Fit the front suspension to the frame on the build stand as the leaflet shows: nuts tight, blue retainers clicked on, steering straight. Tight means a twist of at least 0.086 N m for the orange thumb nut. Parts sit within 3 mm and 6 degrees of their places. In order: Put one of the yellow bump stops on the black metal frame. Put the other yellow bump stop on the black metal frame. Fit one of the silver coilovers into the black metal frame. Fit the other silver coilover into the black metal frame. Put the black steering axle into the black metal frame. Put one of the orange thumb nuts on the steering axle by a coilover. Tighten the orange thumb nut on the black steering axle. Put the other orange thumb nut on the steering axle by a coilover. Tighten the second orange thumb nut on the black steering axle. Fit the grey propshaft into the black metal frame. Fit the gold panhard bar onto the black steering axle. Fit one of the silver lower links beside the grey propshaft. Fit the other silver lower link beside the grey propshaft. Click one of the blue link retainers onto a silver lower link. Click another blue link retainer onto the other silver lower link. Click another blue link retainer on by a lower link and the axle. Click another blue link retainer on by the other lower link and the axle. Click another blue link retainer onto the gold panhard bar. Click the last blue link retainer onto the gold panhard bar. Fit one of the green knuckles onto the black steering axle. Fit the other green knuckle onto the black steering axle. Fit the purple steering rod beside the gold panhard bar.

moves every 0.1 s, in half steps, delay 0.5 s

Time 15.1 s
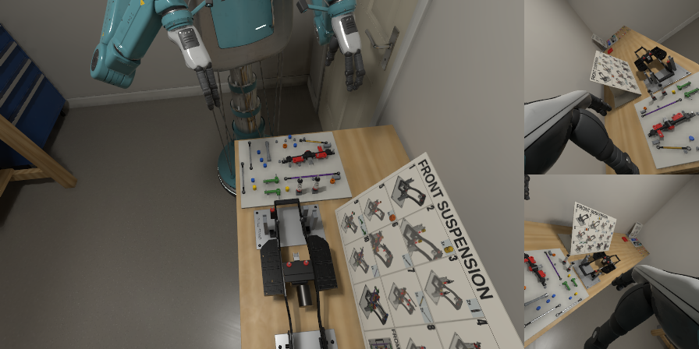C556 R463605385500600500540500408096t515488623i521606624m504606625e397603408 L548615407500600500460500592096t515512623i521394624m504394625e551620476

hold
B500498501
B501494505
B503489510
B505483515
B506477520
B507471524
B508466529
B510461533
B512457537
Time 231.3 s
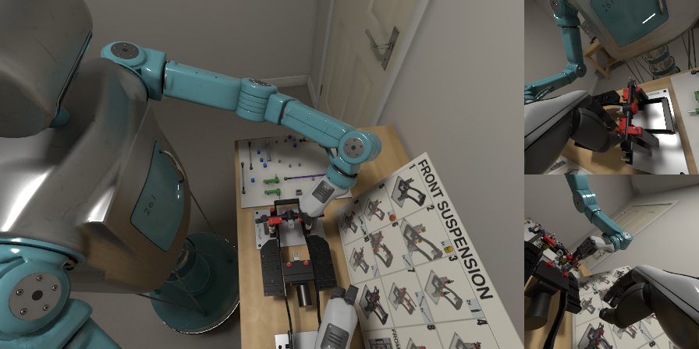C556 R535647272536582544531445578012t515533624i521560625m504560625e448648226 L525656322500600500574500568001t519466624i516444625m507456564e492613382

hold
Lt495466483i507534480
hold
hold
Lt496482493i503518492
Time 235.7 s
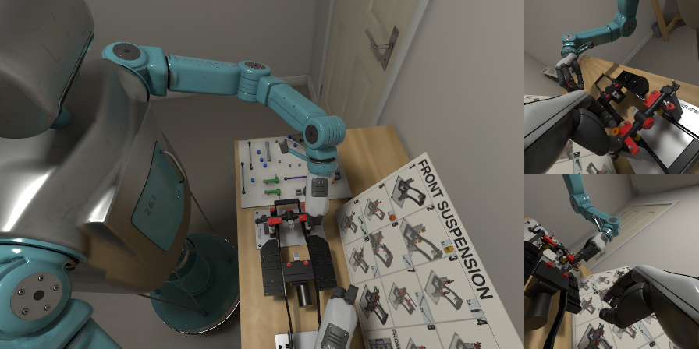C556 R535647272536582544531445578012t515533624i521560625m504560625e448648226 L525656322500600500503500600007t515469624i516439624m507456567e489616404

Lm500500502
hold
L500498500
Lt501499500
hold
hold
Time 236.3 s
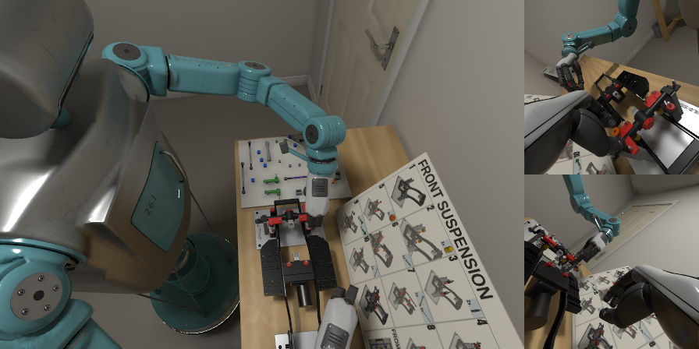C556 R535647272536582544531445578012t515533624i521560625m504560625e448648226 L525656322500600500503500600011t515472624i515435625m507457573e489616404

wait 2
Lt501495500i501504500
Lt500494500i500505500
Li500505500
Lt500494500i500505500
Lt501499500i501506500
Lt501492498i501508498
Lt502481493i503518493m500500497
L500500500t504469486i505527486
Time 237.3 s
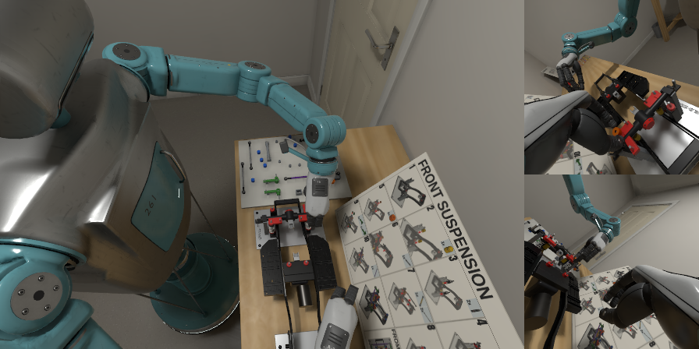C556 R535647272536582544531445578012t515533624i521560625m504560625e448648226 L525655322500600500503500600007t515469625i515438626m507457574e489616404

Lt504468485i506528485m500500497
Lt503472488i505527487m500500497
Lt503470486i506529485m500500497
Lt503467484i506532483m500500497
Lt504465483i507533482m500500497
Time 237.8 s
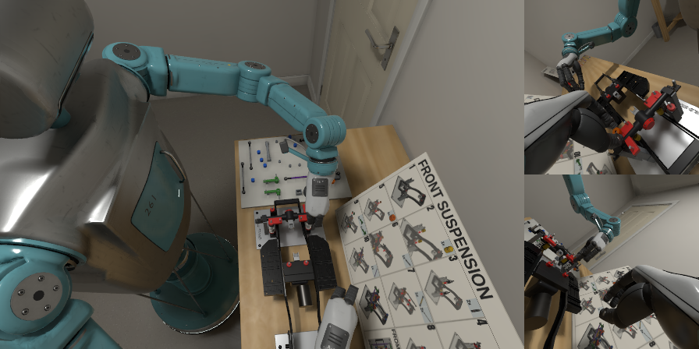C556 R535647272536582544531445578012t515533624i521560625m504560625e448648226 L525655322500600500503500600003t515467625i516442626m507456573e489616404

Lm500500497
L500500500500508500500m500500497
L500500500500518500500
L499498498500522500500t503465483m500500497
L499500498500524500500
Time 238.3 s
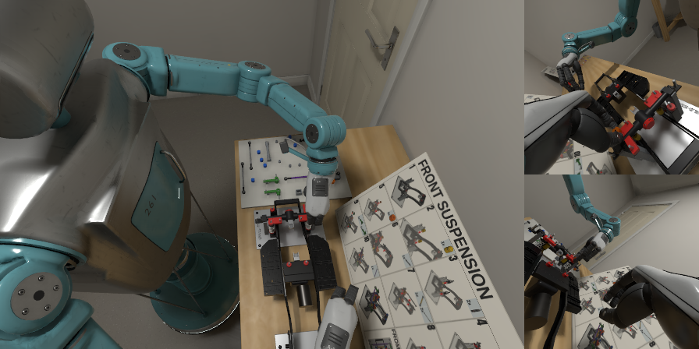C556 R535647272536582544531445578012t515533624i521560625m504560625e448648226 L525655322500600500503500600001t516465624i516442625m507456568e489616404

L498500501500524500500
L497500499500524500500
L499500498500524500500
L500500500500526500500
L500498500500526500500
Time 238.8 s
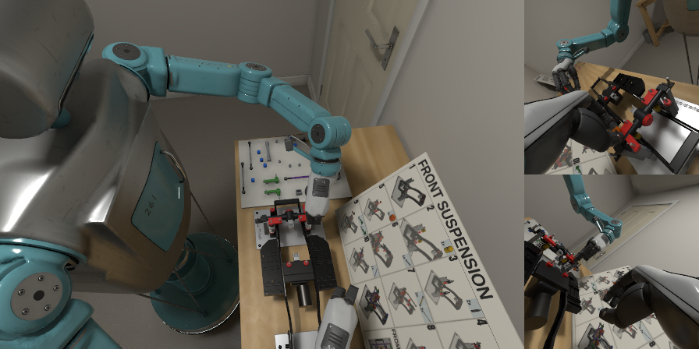C556 R535647272536582544531445578012t515533624i521560625m504560625e448648226 L525655322500600500515500599001t517465624i516442625m507456564e490616402

L500498500502524499500t500465482i507533481m500499500
L501498497500516500500
hold
hold
hold
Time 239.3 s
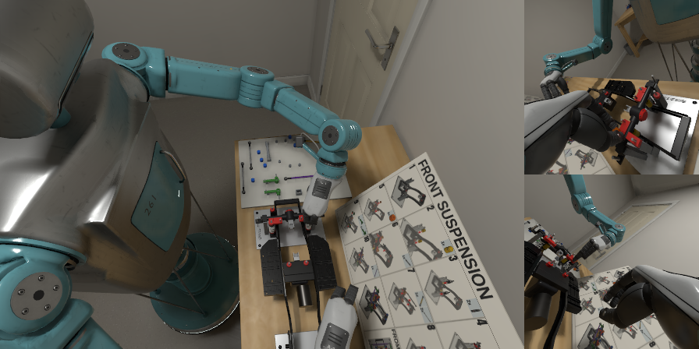C556 R535647272536582543531445578012t515533624i521560625m504560625e448648226 L525655322500600500537500593000t517464624i516443625m507456563e491615397

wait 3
L500500500500500500500
Lt499466483
hold
hold
Lt499474489i505525488
Lt500491497i502509497
Lt500501500i500499500
Lt500501500i500499500
Lt500501500i499498500
Lt500501499
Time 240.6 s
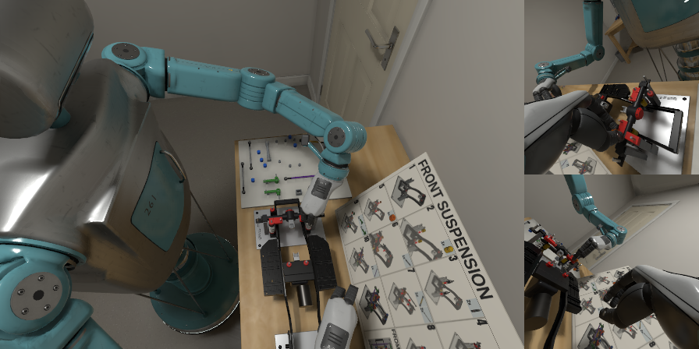C556 R535647272536582544531445578012t515533624i521560625m504560625e448648226 L525655323500600500546500589000t517464624i516444625m507455563e492614394

Lt499505499i499495499m500501502
Li499494500m500499504
Lt498505500m499500505
Lt499501501i500498501m500503505
Lm500502505
Lt499499500i500501500m500501504
hold
Lm499500502
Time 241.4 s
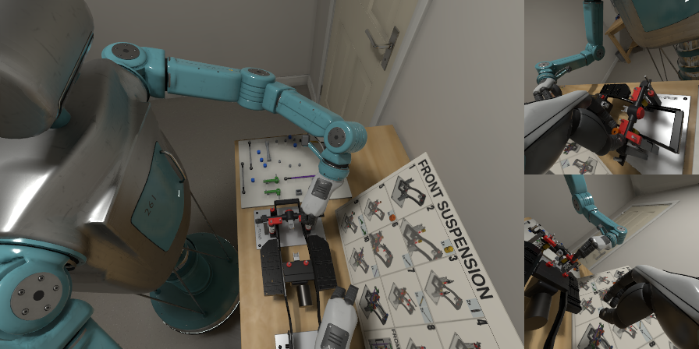C556 R535647272536582544531445578012t515533624i521560625m504560625e448648226 L525655322500600500545500589008t517470624i515438625m507456565e492614394

Lm500500502
hold
Lm500499502
hold
hold
hold
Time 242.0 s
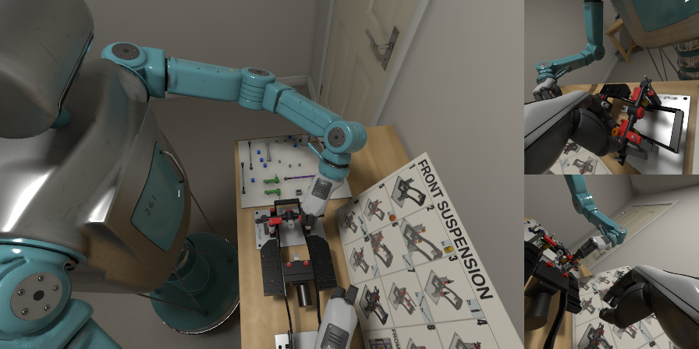C556 R535647272536582544531445578012t515533624i521560625m504560625e448648226 L525655322500600500545500589009t515471624i515436625m506457573e492614394

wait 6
Lt500496500i500505500
hold
Li501506500
Lt500496500i501506500
Lt500501500i500503500
Lt501489496i502512495m500500498
Lt502478491i504522489m500500497
Lt504469486i506529484
Lm500500497
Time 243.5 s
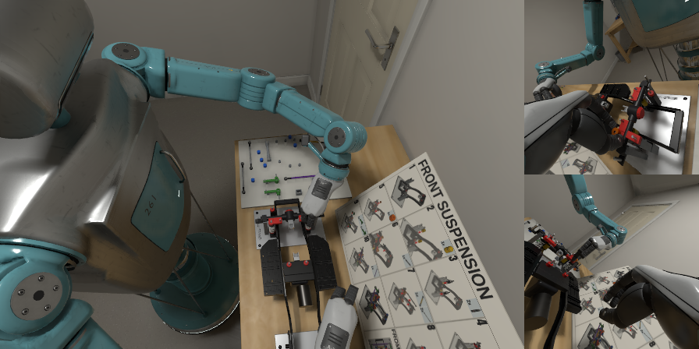C556 R535647272536582544531445578012t515533624i521560625m504560625e448648226 L525655323500600500545500589005t515468624i516440626m506456574e492614394

Lt503470486i505529484m500500497
Lt501471486i506530483m500500497
Lm500500497
Lm500500497
L502498499500502500500t500471486m500500497
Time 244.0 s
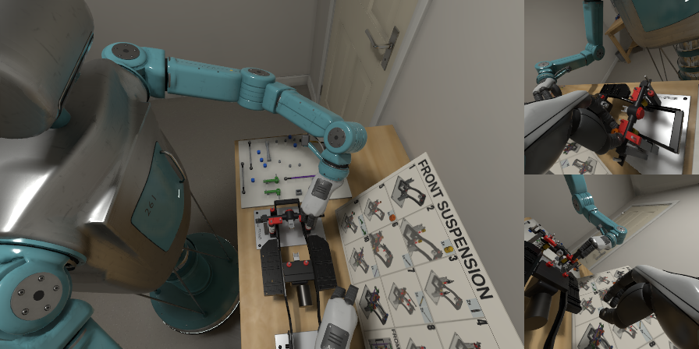C556 R535647272536582544531445578012t515533624i521560625m504560625e448648226 L525656322500600500545500589000t516465623i518444625m506456572e492614394

L504498498502510499500
L505498497502518499500m500500497
L504498498500522500500
L504498498499522498500
L504498498499516498500t497471486m500499498
hold
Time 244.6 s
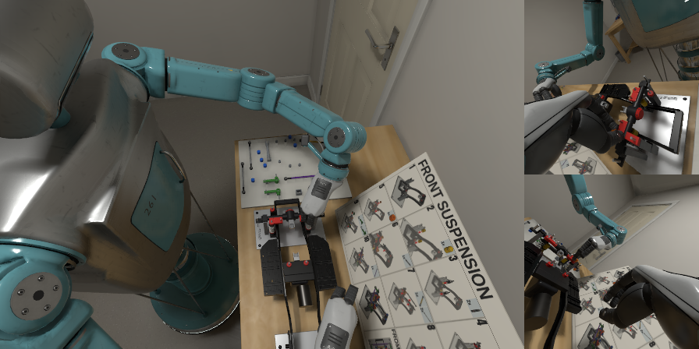C556 R535647272536582544531445578012t515533624i521560625m504560625e448648226 L525656323500600500546500589000t518463623i516445624m506456567e492614394

hold
hold
hold
hold
hold
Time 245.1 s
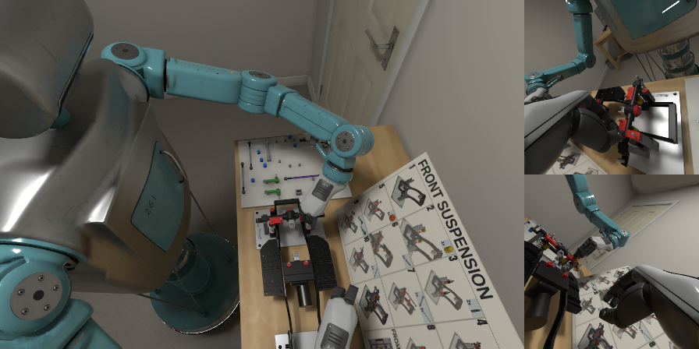C556 R535647272536582543531445578012t515533624i521560625m504560625e448648226 L525655322500600500559500580000t521463623i516444624m507456564e493613389

L502498499500510500500t494472486i506531482
L502498499500520500500
L502498499502524499500
L502498499502524499500
L502498499500516500500
Lt491472486
hold
L500498500503502501500
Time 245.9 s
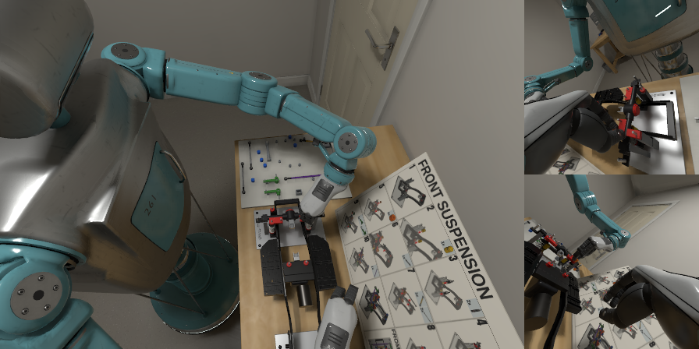C556 R535647272536582544531445578012t515533624i521560625m504560625e448648226 L525655322500600500565500576000t521463623i516444625m507455563e493612387

Lt489473486i506532481
hold
hold
Lt495486495i503518493
Lt501500500i500501500
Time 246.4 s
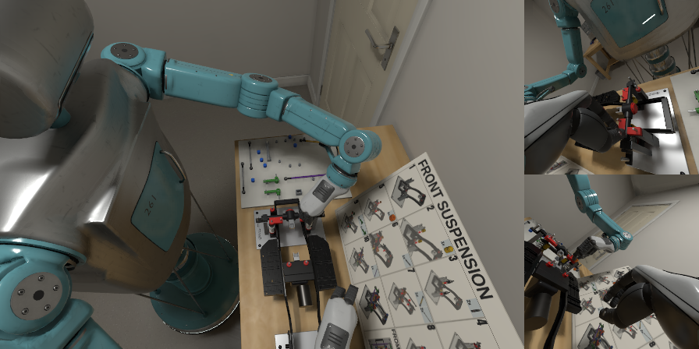C556 R535647272536582544531445578012t515533624i521560625m504560625e448648226 L525655322500600499572500569000t523462623i516444625m507455563e493610383

Lt500501500i500499500
Lt500502500i500498500
Li500498499
Lt499502500i500498500
Lt495506501i499495500m500501504
Lt492508501i499495500
Lm500501508
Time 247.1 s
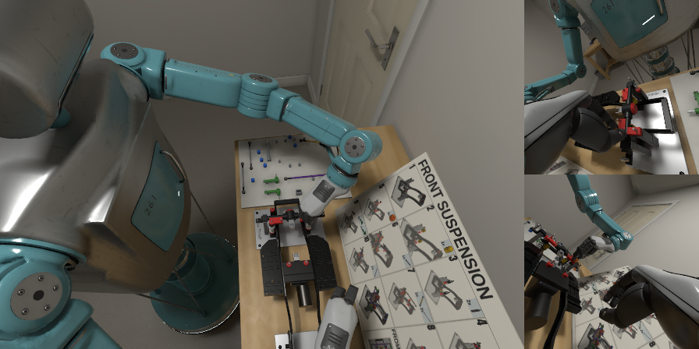C556 R535647272536582544531445578012t515533624i521560625m504560625e448648226 L525655322500600500573500569001t524464623i516442625m507455562e493610382

Lt496502500i500498500m500500505
Lt498500500
Lm500500502
Lm500500502
hold
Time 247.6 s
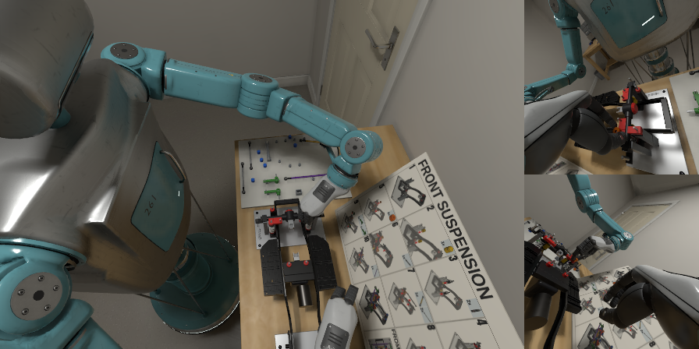C556 R535647272536582544531445578012t515533624i521560625m504560625e448648226 L525655322500600500573500568008t520469624i515437625m507456565e493610382

Lm500500502
Lm499500502
hold
Lm500500502
Lm500500501
hold
L500492500
L501480502
L504470509500492500500
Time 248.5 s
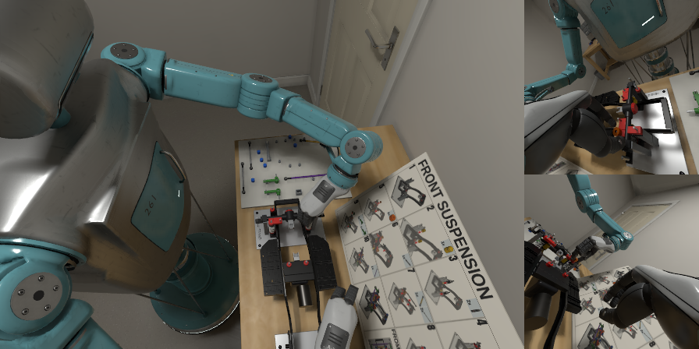C556 R535647272536582544531445578012t515533624i521560625m504560625e448648226 L525655322500600500573500568011t515472624i515435625m506457574e493610382

L508466521500482500500
L513474538500472500500
L518488551500464500500
L521500559500462500500e489508576
L522506560500462500500e486506573
L522510560500462500500
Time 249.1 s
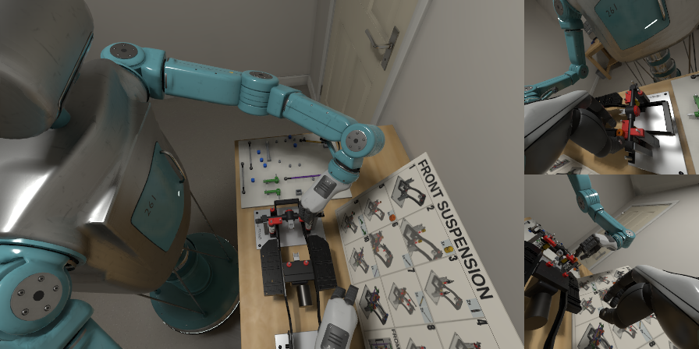C556 R535647271536582544531445578012t515533624i521560625m504560625e448648226 L526651323500600500570500571011t515472624i515435625m506457574e494609383

L521512563500462500500
L522516565500462500500
L523520562498462501500
L523522562500462500500
L522526560500462500500
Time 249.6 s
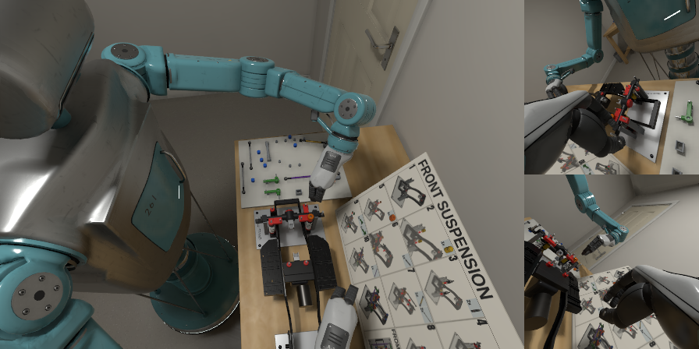C556 R535647272536582544531445578012t515533624i521560625m504560625e448648226 L531649337500600501544499590011t515472624i515435625m506457574e492610401

L521530559499462498500
L519534555500462500500
L515540546500468500500
L512544534500474500500
L507540519500484500500
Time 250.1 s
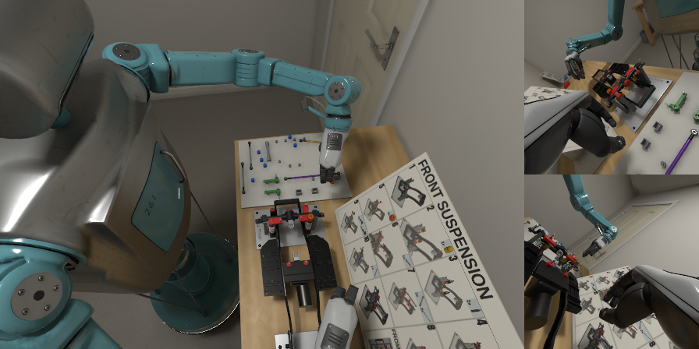C556 R535647272536582544531445578012t515533624i521560625m504560625e448648226 L537654354500600500510500599011t515472624i515435625m506457574e486613416

L503530505
L500516500
hold
hold
L500500500
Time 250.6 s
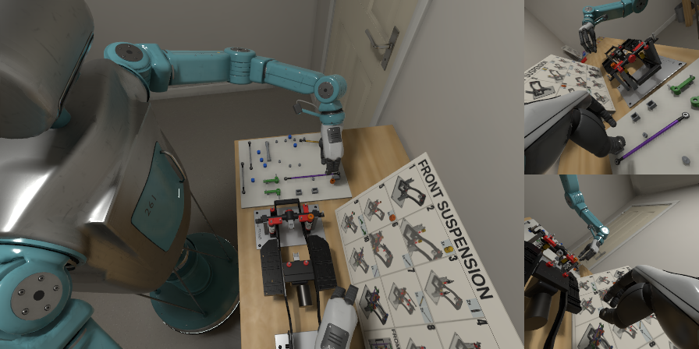C556 R535647272536582544531445578012t515533624i521560625m504560625e448648226 L541664366500600500481500598011t515472624i515435625m506457574e479618425

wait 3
L502486499500496500500t500501500i500499500e501488506
L502474499500490500500
L505476497500480500500
L509486496499470498500
L511494495499464498500
L508498494500462500500
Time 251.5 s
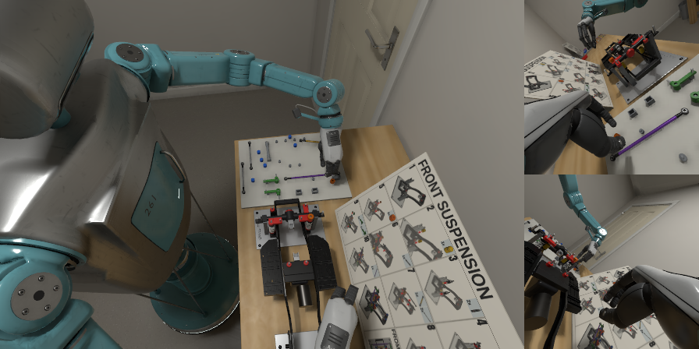C556 R535647272536582544531445578012t515533624i521560625m504560625e448648226 L541667366500600500480500598011t515472624i515435625m506457574e478619425

L510498493500462500500
L511498495500462500500
L511500495500464500500
L511502495500464500500
L511504495500462500500
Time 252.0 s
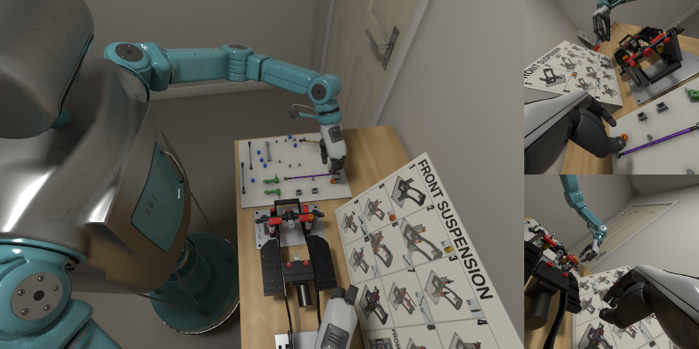C556 R535647272536582544531445578012t515533624i521560625m504560625e448648226 L543662365501600500460500592013t515473624i516434625m506457574e477617429

L511504495500462500500
L509508496500464500500
L507512497500468500500e503504492
L505518497500480500500
L502520499
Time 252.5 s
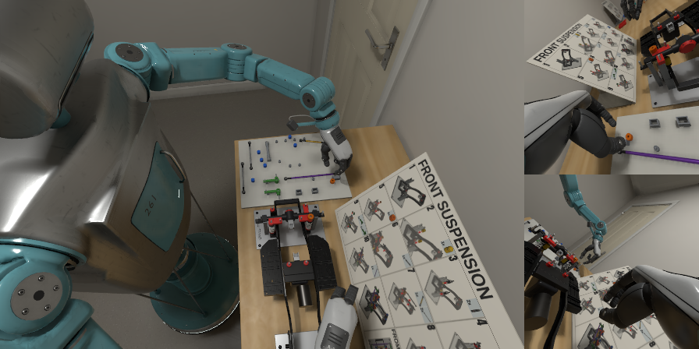C556 R535647272536582544531445578012t515533624i521560625m504560625e448648226 L546662364500600500432500573013t515473624i516434625m506457574e476617429

L500518500
hold
hold
hold
hold
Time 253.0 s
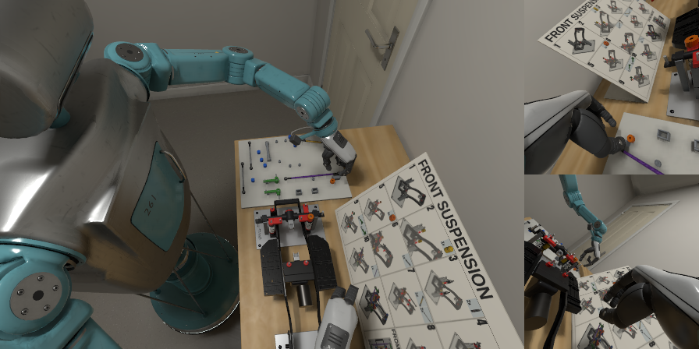C556 R535647272536582544531445578012t515533624i521560625m504560625e448648226 L548665363500600500414500551013t515473624i516434625m506457574e477619427

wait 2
L500520500
L500540500
L499546498
L500538500
L499530498
L500520500
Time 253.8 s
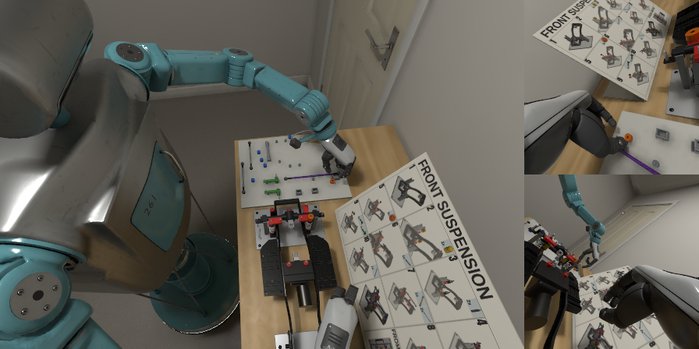C556 R535647272536582544531445578012t515533624i521560625m504560625e448648226 L548667363500600500414500550013t515473624i516434625m506457574e476620427

L500510500
hold
hold
Lt500498500i500501500
Lt500496500i500504500
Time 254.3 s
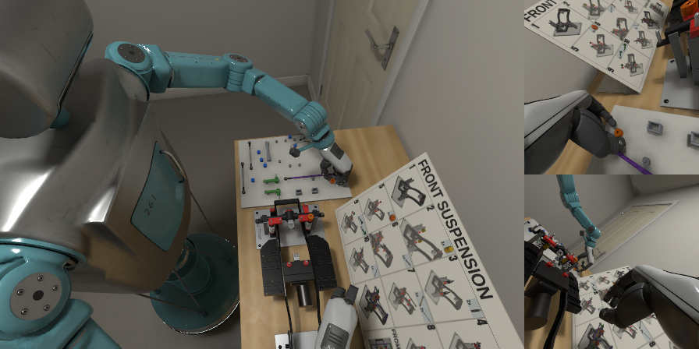C556 R535647272536582544531445578012t515533624i521560625m504560625e448648226 L548677363500600500414500550013t515473624i516434625m506457574e475624426

hold
Lt500497500i500504500
Lt500497500i500504500
Li500504500
Lt499497500i500505500
Lt500497500i501505500
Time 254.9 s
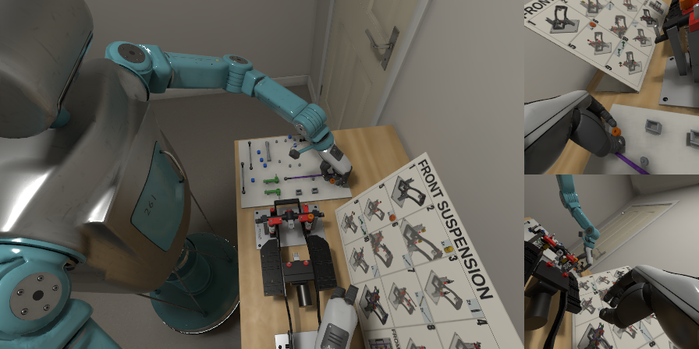C556 R535647272536582544531445578012t515533624i521560625m504560625e448648226 L548678363500600500414500550010t515470624i516436625m506457574e475625425

Lt500501500i500502499
Lt501497499i501505498m500500499
Lt501493498i501507497m500500497
hold
Lt501492498m500500497
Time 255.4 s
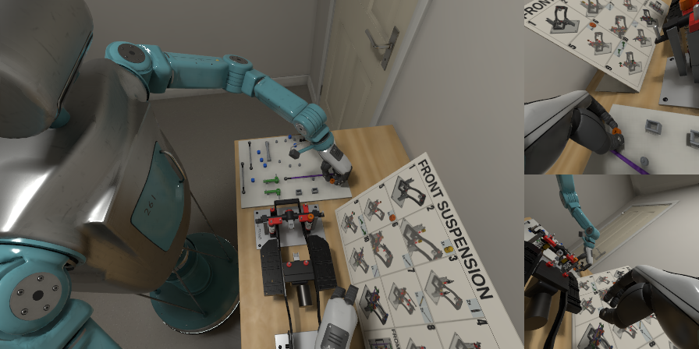C556 R535647272536582544531445578012t515533624i521560625m504560625e448648226 L548678363500600500414500550004t515467624i515440626m506457574e475625425

Lm500500497
L499490498500502500500m500500497
L498472496m500500497
L487452486500510500500
L468442471500522500500m500500497
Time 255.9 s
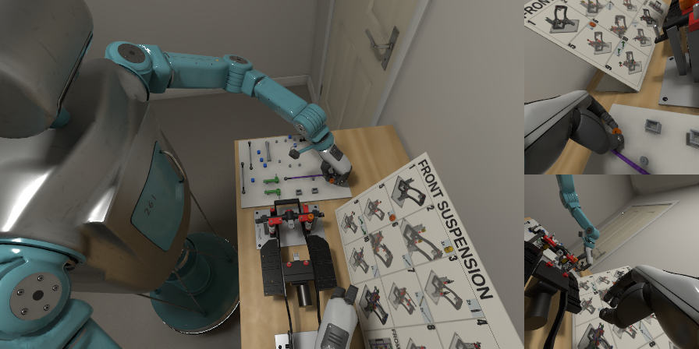C556 R535647272536582544531445578012t515533624i521560625m504560625e448648226 L548678363500600500414500550003t515467624i516442625m506456572e475625425

L450438455499532498500
L437438446499536498500
L431440438500538500500m500500497e512476503
L426444433498538501500e517476494
L426448431498538501500
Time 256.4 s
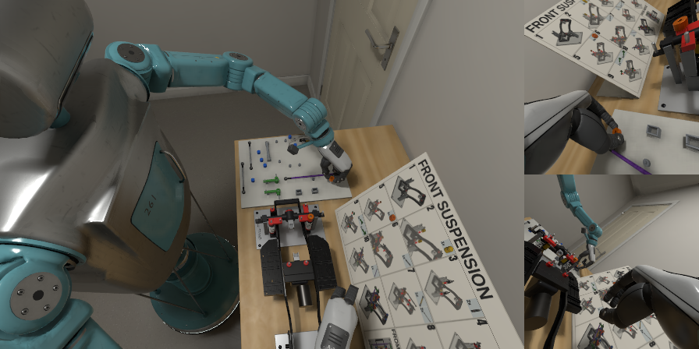C556 R535647272536582544531445578012t515533624i521560625m504560625e448648226 L546671360500600500417500555003t515467624i516442625m506456568e475623426

L423450430498538501500m500499498
L423456430498540501500
L426462431499540503500
L426470433501538502500
L429480434500538500500
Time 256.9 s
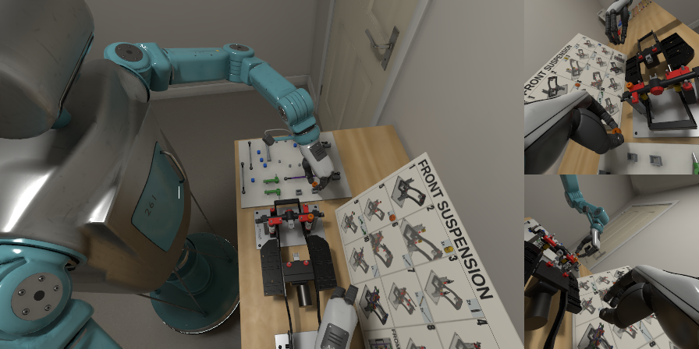C556 R535647272536582544531445578012t515533624i521560625m504560625e448648226 L528655345502600499439502579003t515467624i516442625m506456564e478617428

L440498447498536501500
L457520461498528501500
L474534477498518501500
L489534490
L497524499
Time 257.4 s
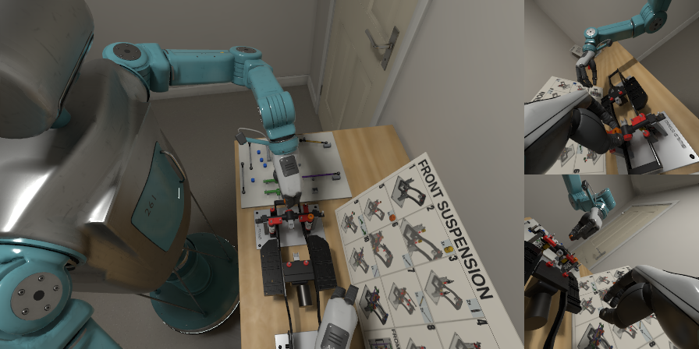C556 R535647272536582544531445578012t515533624i521560625m504560625e448648226 L508645327501600499470502595003t515467624i516442625m506455562e483615420

hold
hold
hold
hold
hold
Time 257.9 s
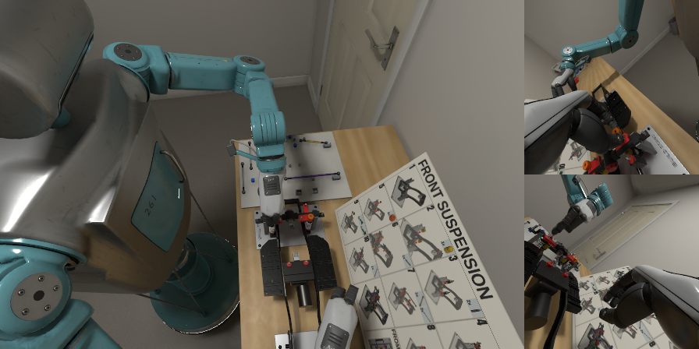C556 R535647272536582544531445578012t515533624i521560625m504560625e448648226 L500651320501600498488503599003t515467624i516442625m506455562e485618414

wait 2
L500502500
L502506499
L502510499499500498500
L500512500
L500512500
L500510500
L500508500
hold
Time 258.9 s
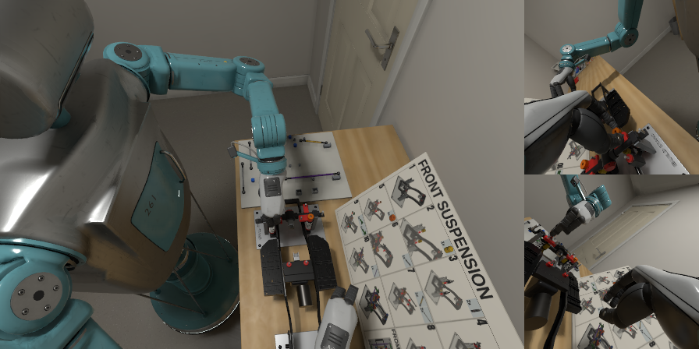C556 R535647272536582544531445578012t515533624i521560625m504560625e448648226 L500652320501600497488503599003t515467624i516442625m506455562e485619414

hold
hold
Lt501497499i501503499m500500501
Lt500504500i500496500m500500502
Lt500505500i500495500m500500503
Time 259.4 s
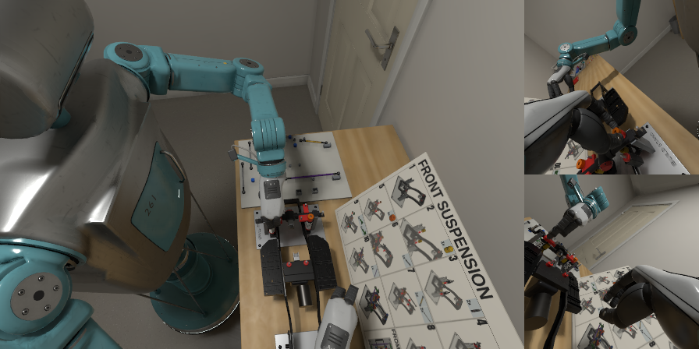C556 R535647272536582544531445578012t515533624i521560625m504560625e448648226 L500655320501600497488503599003t516466624i516442625m506455562e484621414

hold
Lt501502500i499498500m500500503
hold
Lt501499500i499501500
Lt501495499i501505499m500500501
Lt500490498i501510498m500500501
Lt501488498i502513498
Lt498490498i501510498m500500501
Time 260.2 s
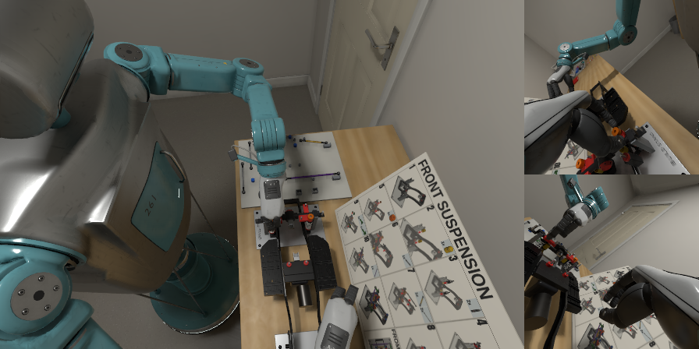C556 R535647272536582544531445578012t515533624i521560625m504560625e448648226 L500655320501600497488503599010t516471624i516437625m506455566e484621414

Li502510497
Lt497491498m500500501
Lt497490498i503510497
Li504510497
Lt498488497i504510497
Li503511497
